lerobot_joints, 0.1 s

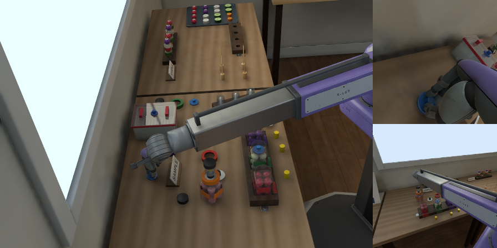R joints 3 84 306 -37 -81 88, 854 -150 24, 0 0 -100, 6 -100 0, 6, tips 15 34 122, 23 57 122, 6 55 123, -8 31 77, -18 32 69. Torso joints 684. Base. Camera 1009 879 1071, -22 -74 -64, -93 35 -9
{"j1.pos": 2.9, "j2.pos": 84.2, "j3.pos": 305.8, "j4.pos": -37.2, "j5.pos": -81.5, "j6.pos": 88.4, "grip.pos": 7, "thumb_x.pos": 15.1, "thumb_y.pos": 34.2, "thumb_z.pos": 121.9, "index_x.pos": 23.5, "index_y.pos": 56.7, "index_z.pos": 121.6, "middle_x.pos": 6.3, "middle_y.pos": 54.8, "middle_z.pos": 122.7, "ring_x.pos": -8.4, "ring_y.pos": 31.0, "ring_z.pos": 76.7, "little_x.pos": -17.9, "little_y.pos": 31.7, "little_z.pos": 69.1, "t1.pos": 684.1, "forward.pos": 0.0, "left.pos": 0.0, "turn_left.pos": 0.0}

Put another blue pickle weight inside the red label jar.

{"j1.pos": 2.9, "j2.pos": 84.3, "j3.pos": 305.4, "j4.pos": -37.3, "j5.pos": -81.6, "j6.pos": 88.3, "grip.pos": 0, "thumb_x.pos": 16.0, "thumb_y.pos": 44.7, "thumb_z.pos": 118.0, "index_x.pos": 22.6, "index_y.pos": 51.2, "index_z.pos": 120.1, "middle_x.pos": 5.7, "middle_y.pos": 49.4, "middle_z.pos": 120.2, "ring_x.pos": -8.4, "ring_y.pos": 30.0, "ring_z.pos": 72.7, "little_x.pos": -15.9, "little_y.pos": 30.8, "little_z.pos": 65.1, "t1.pos": 684.1, "forward.pos": -0.1, "left.pos": 0.1, "turn_left.pos": 0.0}
